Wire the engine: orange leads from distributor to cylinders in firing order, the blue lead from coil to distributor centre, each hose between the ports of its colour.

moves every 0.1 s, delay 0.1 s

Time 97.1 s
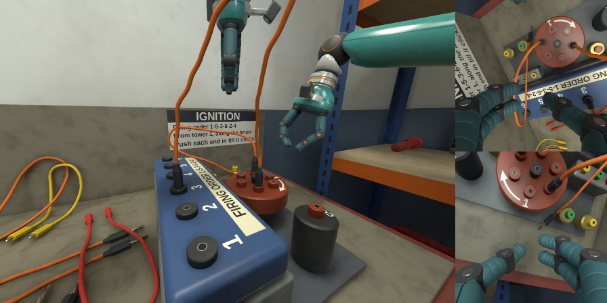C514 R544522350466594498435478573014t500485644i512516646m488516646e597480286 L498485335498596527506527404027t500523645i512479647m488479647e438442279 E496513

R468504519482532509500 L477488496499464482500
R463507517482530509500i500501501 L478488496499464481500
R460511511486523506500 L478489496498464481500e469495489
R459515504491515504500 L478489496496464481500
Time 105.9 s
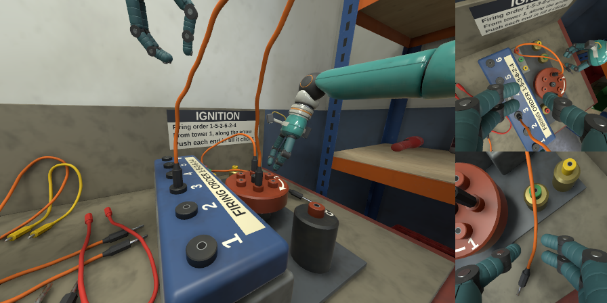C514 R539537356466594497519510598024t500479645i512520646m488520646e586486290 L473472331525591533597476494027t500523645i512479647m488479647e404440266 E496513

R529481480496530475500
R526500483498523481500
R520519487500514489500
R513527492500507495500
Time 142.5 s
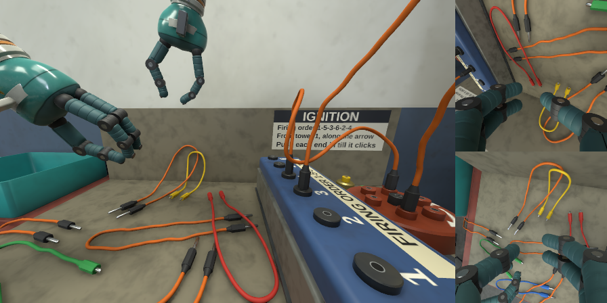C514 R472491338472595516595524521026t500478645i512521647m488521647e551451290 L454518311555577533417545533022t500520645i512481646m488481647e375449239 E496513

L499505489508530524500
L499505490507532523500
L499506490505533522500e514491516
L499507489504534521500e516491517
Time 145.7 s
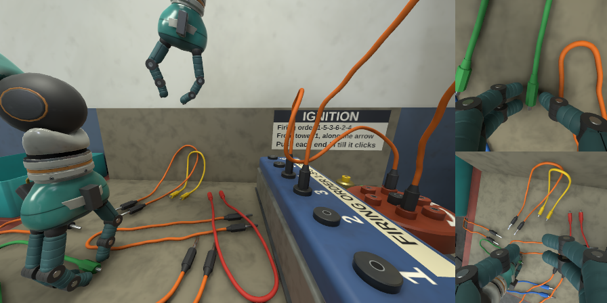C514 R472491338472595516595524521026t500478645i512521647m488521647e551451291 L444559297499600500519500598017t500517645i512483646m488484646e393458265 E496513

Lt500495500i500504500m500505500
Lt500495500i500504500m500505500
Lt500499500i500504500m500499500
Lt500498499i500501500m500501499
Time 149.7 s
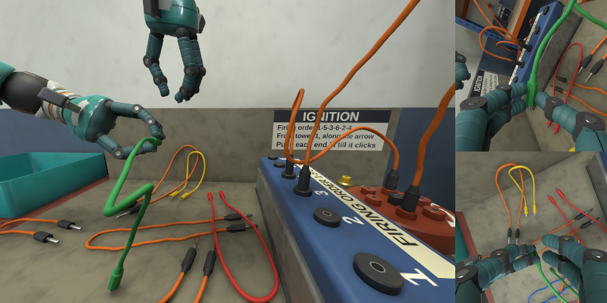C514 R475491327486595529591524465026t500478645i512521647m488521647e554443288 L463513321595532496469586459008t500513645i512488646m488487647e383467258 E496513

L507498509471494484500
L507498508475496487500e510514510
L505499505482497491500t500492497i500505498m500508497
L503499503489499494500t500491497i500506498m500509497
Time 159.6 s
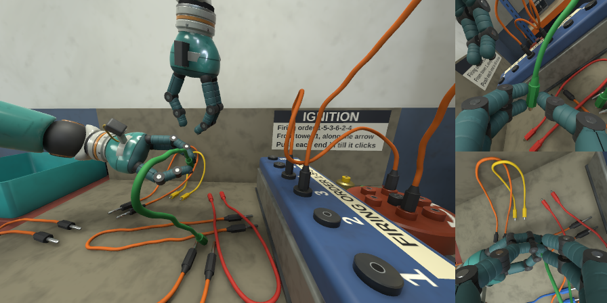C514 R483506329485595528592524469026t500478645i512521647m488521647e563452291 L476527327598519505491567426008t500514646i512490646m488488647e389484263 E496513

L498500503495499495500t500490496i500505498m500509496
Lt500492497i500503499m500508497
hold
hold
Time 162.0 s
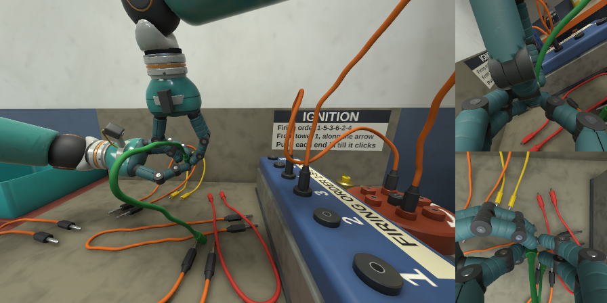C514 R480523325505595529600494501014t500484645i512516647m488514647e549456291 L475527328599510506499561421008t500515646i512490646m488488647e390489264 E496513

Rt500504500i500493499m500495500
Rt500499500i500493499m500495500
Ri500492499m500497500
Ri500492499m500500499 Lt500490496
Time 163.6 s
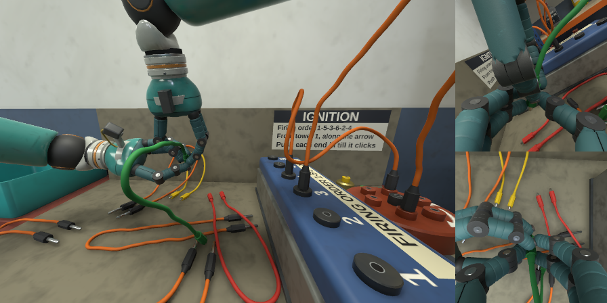C514 R480523325505595529600494500005t500487644i512511647m488507646e549456291 L475527328599510506499561421008t500515646i512490645m488488647e390489264 E496513

Lt500494497i500501500m500505498
Lt500499500i500501500m500501500
Lt500501500i500498500m500498500
Rt500521489i500480490m500479489 Lt500502500i500496501m500497500
Ri500482491m500478488 Lt500504499i500494501m500496499
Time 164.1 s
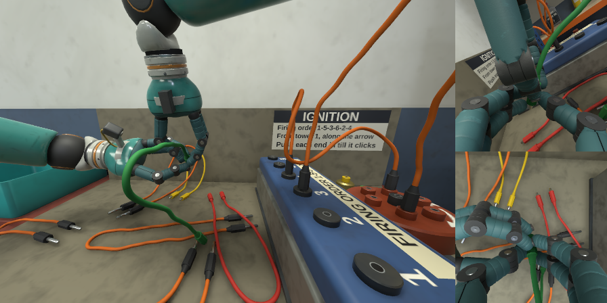C514 R480523325506596529600494500003t500488644i512508646m488508647e549456291 L474527328599510506499561421009t500516646i512491644m488488647e390489264 E496513

Lt500507500i500489502m500492500
Lt500505500i500486503m500493500
Lt500503500i500485504
Li500484505
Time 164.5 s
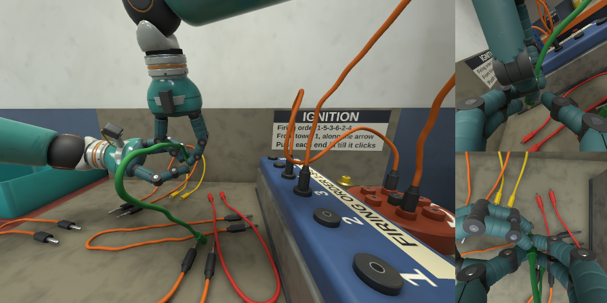C514 R480523326506595529600494500003t500488644i512508646m488508646e549456291 L475527328599510506499561421020t500522646i512488643m488481647e390489264 E496513

Li500483505
Li500483505
Rt500520490i500483492m500476487 Li500484504
Ri500486494 L496500500i500499500
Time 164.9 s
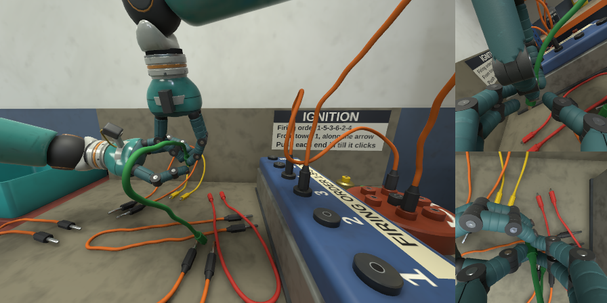C514 R480523325505596529600494501002t500488644i512506646m488508647e549456291 L475527328599510506499561421029t500522646i512474648m488479647e390489264 E496513

R500500500 L486499499i500507499
L478499499i500510498
L476498499
L482498500
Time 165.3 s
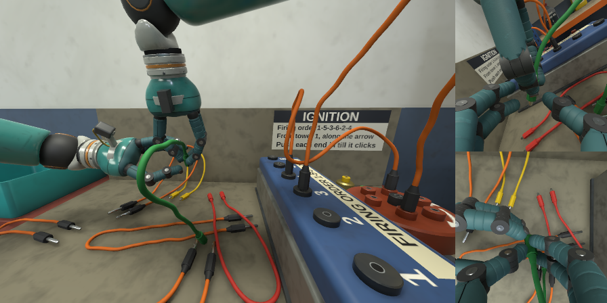C514 R480523325505595529600494501001t500488644i512506646m488508647e548456291 L470526328599510506499561421028t500522646i512475648m488479647e388488262 E496513

L492499500
hold
hold
hold
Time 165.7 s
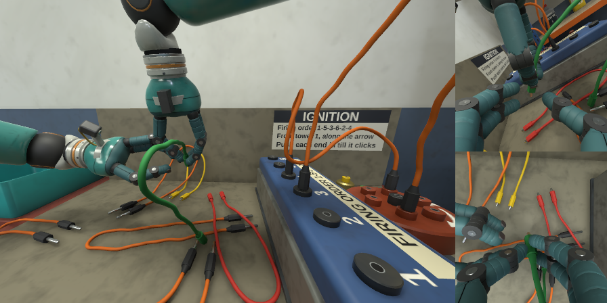C514 R480523325505595529600494501001t500488644i512506646m488508647e548456291 L465526328599510506499561421026t500522646i512478647m488479647e387487261 E496513

Ri500488494m500475486 L495500496499498501500t500501500i500499500m500499500
R500499501 L490500491497494502500
R502495503501500500500 L492502481493487502500
R505490505502500500500 L499504471490481502500
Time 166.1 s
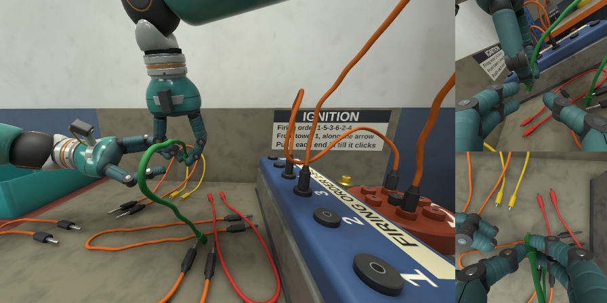C514 R480523326505595529600494501001t500488644i512506646m488508646e548456291 L463526325599512512503558419028t500523646i512478647m488478647e383486258 E496513

R509482508504500500500 L503505465488477501500
R513474513506500500500 L505504463488475498500e473501454
R515469517508500501500 L506505467490478496500e480512459
R516467519509500501500 L505505475494485496500i500501500
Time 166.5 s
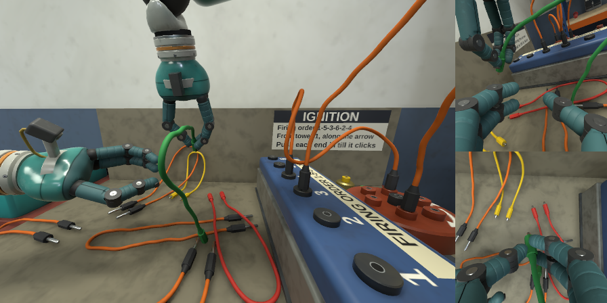C514 R485512331505593538600495500001t500488644i512506646m488508646e554450291 L464529310588515545536542417028t500523646i512477647m488478647e369485236 E496513

R516466518508500500500 L502503486497492497500
R513469515506500500500
R509474511504500500500m500474485
R505480506503500500500
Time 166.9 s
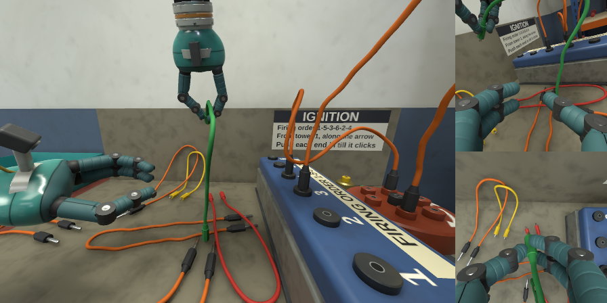C514 R490499338504589546600496500001t500488644i512506646m488508646e559444289 L465529307585515551543539418028t500523646i512478647m488478647e367489230 E496513

R502485502 L501500500
R500487500
R500488500
R500488500i500489495
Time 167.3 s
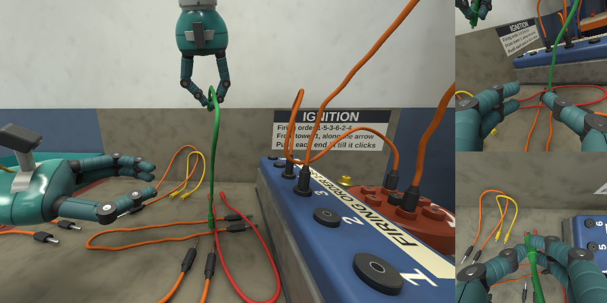C514 R491493338504588548600496500001t500488644i512506646m488508646e560442288 L465529307585514551543539418028t500523646i512478647m488478647e367489230 E496513

R500488500
R500487500
R500487500
R500487500
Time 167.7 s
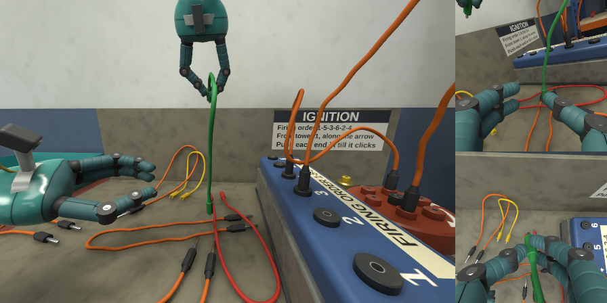C514 R491488339504588548600496500002t500488644i512506646m488508646e559440287 L465529307585514551543539418028t500523646i512478647m488478647e367489230 E496513

R500483500t500520490m500473484
R500477500
R499472500
R500469500
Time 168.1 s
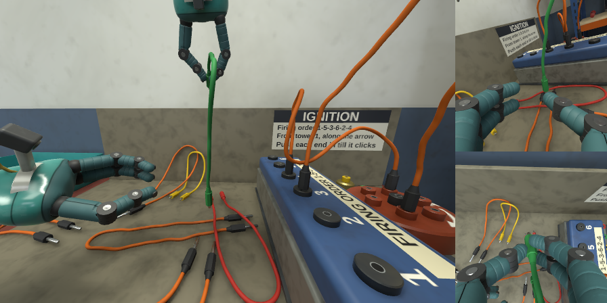C514 R491480339504588548600496500002t500488644i512506646m488508646e559437285 L465529307585514551543539418028t500523646i512478647m488478647e367489230 E496513

R500471500
R500478500
R500486500i500490496
R500494500
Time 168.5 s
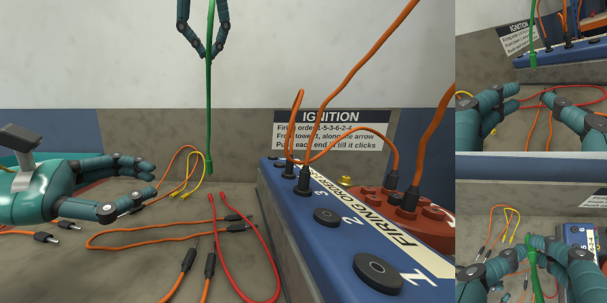C514 R491469339504588547600496500002t500488644i512506646m488508646e556432283 L465529307585514551543539418028t500523646i512478647m488478647e367489230 E496513

hold
hold
Rm500473483
hold
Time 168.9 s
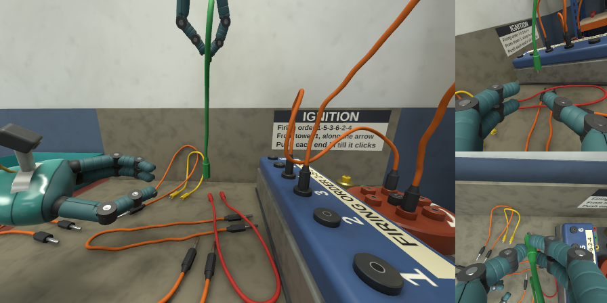C514 R491468339504588548600496500001t500488644i512505647m488508646e556432283 L465530307585514551543539418028t500523646i512478647m488478647e367489230 E496513

hold
hold
hold
hold
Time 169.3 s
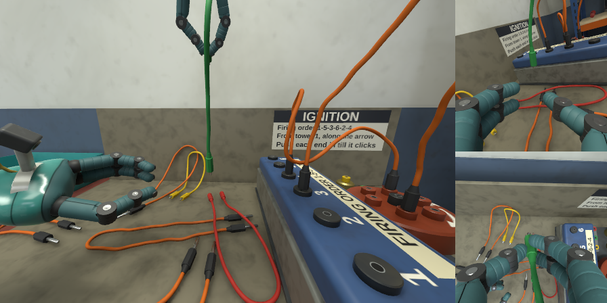C514 R491468339504588548600496500001t500488644i512505647m488507646e556432283 L465529307585514551543539418028t500523646i512478647m488478647e367489230 E496513

hold
hold
hold
hold
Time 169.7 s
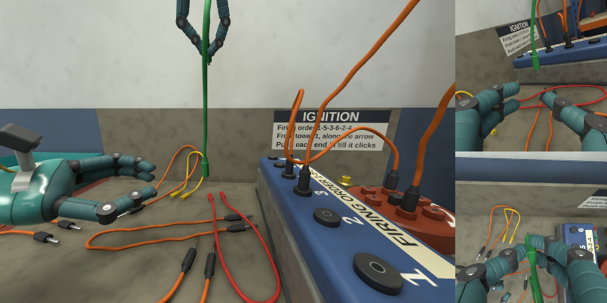C514 R491468339504588548600496500001t500488644i512505647m488507646e556432283 L465529307585514551543539418028t500523646i512478647m488478647e367489230 E496513

Ri500492496m500473483
hold
hold
hold
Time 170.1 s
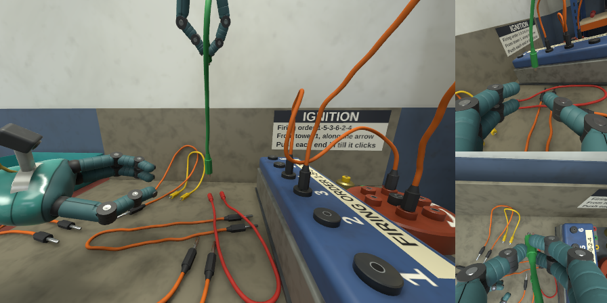C514 R491468339504588548600496500001t500488644i512506646m488507646e556432283 L465529307585514551543539418028t500523646i512478647m488478647e367489230 E496513

hold
hold
hold
hold
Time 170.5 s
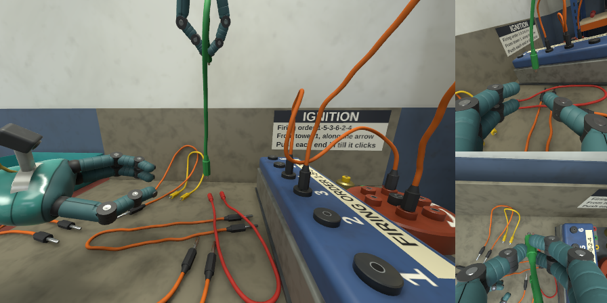C514 R491468339504588548600496500001t500488644i512506646m488507646e556432283 L465529307585514551543539418028t500523646i512478647m488478647e367489230 E496513

Rm500472482
hold
hold
hold
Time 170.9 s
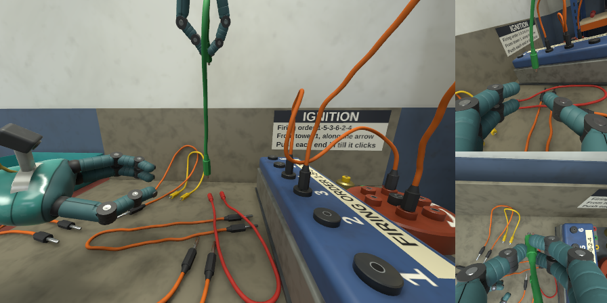C514 R491468339504588548600496500001t500488644i512506646m488507646e556432283 L465529307585514551543539418028t500523646i512478647m488478647e367489230 E496513

hold
hold
hold
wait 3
Ri500493497m500472481 L505500501498501495500i500499500m500499500
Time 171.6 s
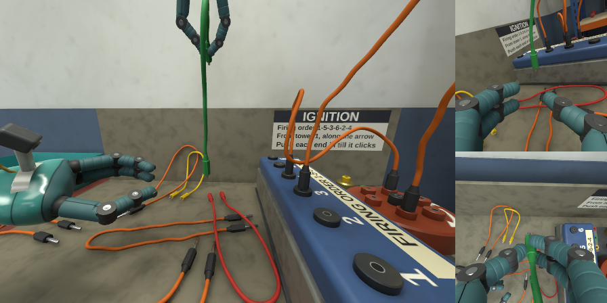C514 R491468339504588548600496500001t500488644i512506646m488507646e556432283 L465529307585514551543539418028t500523646i512478647m488478647e367489230 E496513

L511500503496502489500
L519500506494504483500
L525499509492506479500
L528498510493506481500
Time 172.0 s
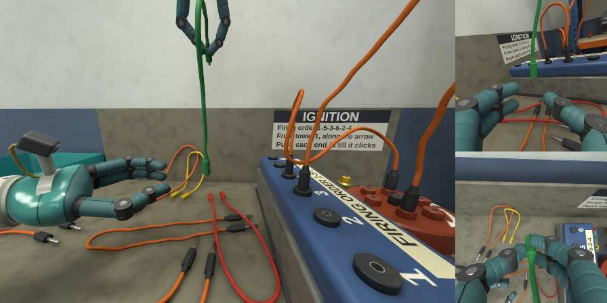C514 R491468339504588548600496500001t500488644i512506646m488507645e556432283 L471529309588501547545525414028t500523646i512478647m488477647e370494234 E496513

L529498511495504486500
L526498510497502493500
L522497509
L517497508
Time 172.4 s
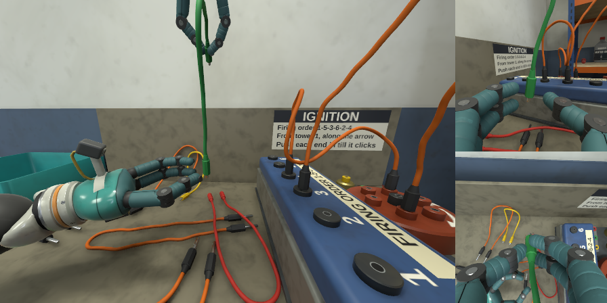C514 R491468339504588548600496500001t500488644i512506646m488507645e556432283 L483528313590488542543512411029t500523646i512477647m488477647e378504244 E496513

L514498507
L508499504
hold
L500500500
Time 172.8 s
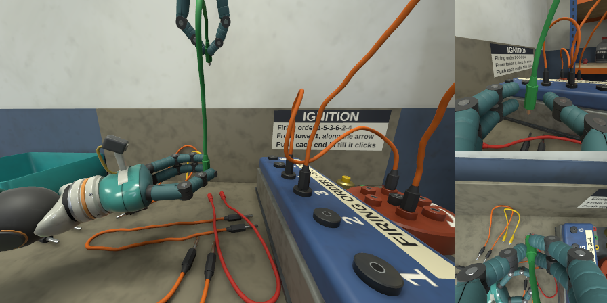C514 R491468339504588548600496500001t500488644i512506646m488507645e556432282 L488527315590489542543512411029t500523646i512477647m488477647e381507247 E496513

hold
Lt500495500i500505500m500505500
Lt500494500m500506500
L499500500i500505500
L499500499499500500500t500494500i500505500m500506500
Ri500494498 Lt500494500i500505500m500506500
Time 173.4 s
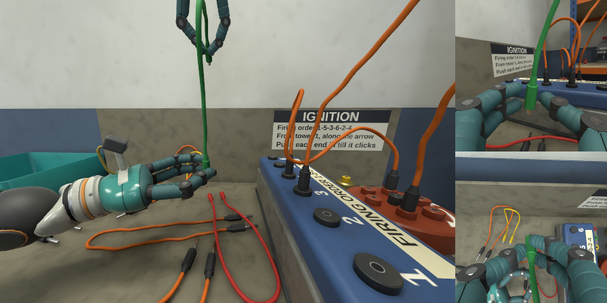C514 R491468339504588548600496500001t500488644i512506646m488507645e556432283 L487527316590489542543512411019t500518646i512482647m488482647e381507247 E496513

Lt500494500i500505500m500506500
Lt500494500i500506500m500506500
Lt500498499i500501499m500502499
Lt500494497i500504498m500505497
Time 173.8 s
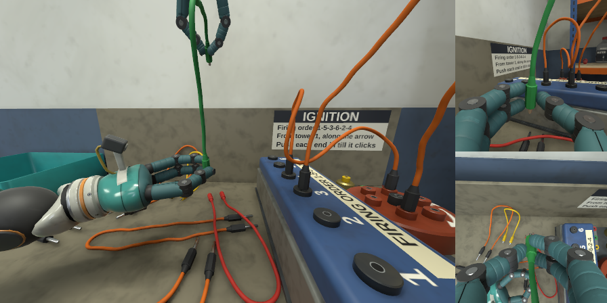C514 R491468339504588548600496500001t500488644i512506647m488506645e556432283 L487527315590489542543511411011t500514647i512486647m488486648e381507247 E496513

Lt500490495i500506497m500508496
Lt500488494i500508497m500510496
Li500508497
Lt500489495
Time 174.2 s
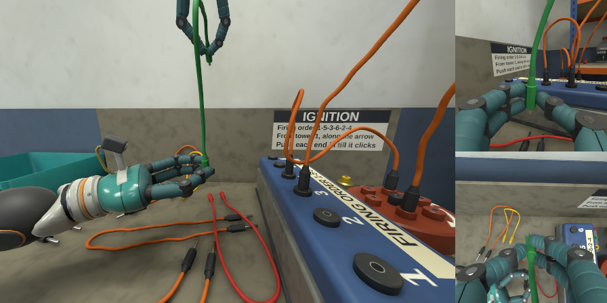C514 R491468339504588548600496500001t500488644i512506647m488506645e556432283 L487527315590489542543511411009t500513645i512486646m488487647e381507247 E496513

hold
hold
hold
hold
R508498501 L500497500
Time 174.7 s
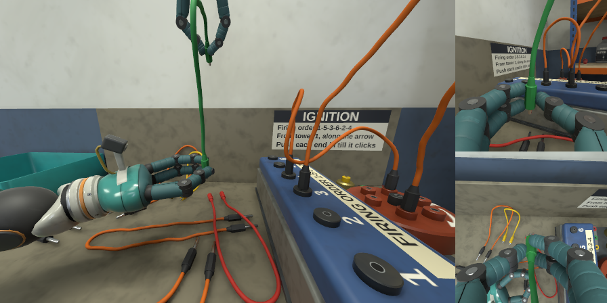C514 R491468339504588548600496500001t500487644i512506647m488506645e556432283 L487527315590489542543511411009t500513645i512486646m488487647e381506247 E496513

R518497502 L500493500
R532497504498502502500 L500483500
R543498505496505505500 L501473500
R552505507491514512500 L505461502
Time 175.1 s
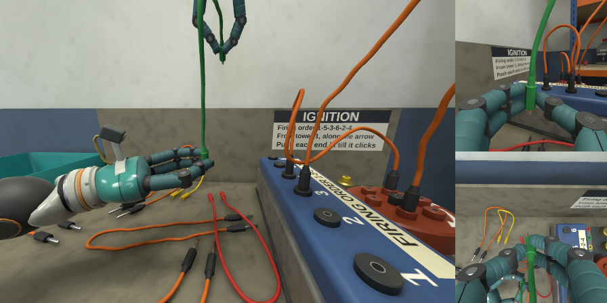C514 R501467340503589546600498498001t500487645i512506647m488506645e563432283 L487522315590489542544511411009t500513645i512486646m488487647e380505247 E496513

R556513508486523518500e548513498 L511455505502500501500
R554518508483528520500e543515497 L526458514508498506500
R550519508481529519500 L540467522514496510500
R546520507480529517500 L549479526520495513500
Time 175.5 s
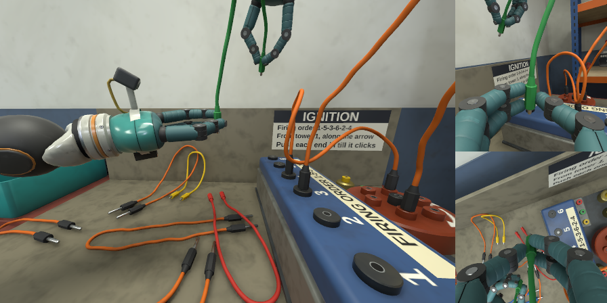C514 R523473342492596528591519463001t500487645i512506647m488506645e582437282 L496505320590491543544521413009t500513645i512486646m488487647e381500251 E496513

R544523507478530515500 L551488528522494516500
R543524507477530513500 L546493526520495515500
R543527507477530511500 L539495522518496513500
R540532506478527508500 L528497515513497509500
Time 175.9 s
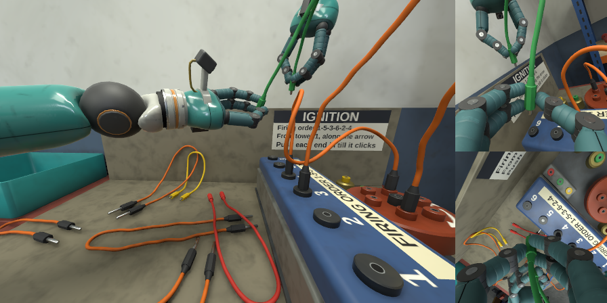C514 R542483345477597503560516422001t500487645i512505647m488506645e592445282 L516500331588497547541554426008t500512645i512486646m488487647e399508264 E496513

R536535506479524506500 L518498509508498506500
R529538505482519504500 L508499504
R523539503486514502500 L502500501501499501500
R516539502491509501500
